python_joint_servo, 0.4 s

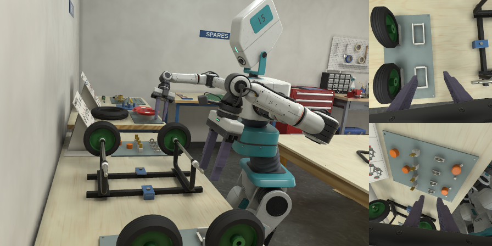R joints 100 69 -99 91 125 -74 -91, 483 -287 158, 8 56 -82, -94 -23 -25, 34. L joints 105 102 -83 98 91 -100 13, 336 585 199, 21 -1 -98, 28 -96 7, 70. Torso joints 351. Base. Camera 494 1461 533, -8 -97 -22, -99 7 8
right.servo_j([1.749, 1.210, -1.727, 1.592, 2.174, -1.294, -1.582])
right.gripper.move(0.034)
left.servo_j([1.833, 1.778, -1.442, 1.717, 1.593, -1.751, 0.229])
left.gripper.move(0.070)
torso.move(0.351)
base.move(0.000, 0.000, 0.000)

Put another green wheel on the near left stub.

left.servo_j([1.769, 1.674, -1.368, 1.298, 1.453, -1.897, -0.169])
